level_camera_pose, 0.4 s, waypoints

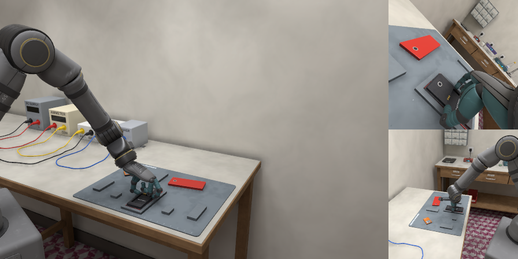R -131 439 769, 2 100 3, 91 -1 -42, 26, tips 12 12 91, 13 65 91, 5 38 53. Base. Camera 447, 1 28 96, 100 -2 0
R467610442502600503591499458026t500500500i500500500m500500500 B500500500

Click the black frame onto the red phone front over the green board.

R467610442502600503591500458030t499497500i499502500
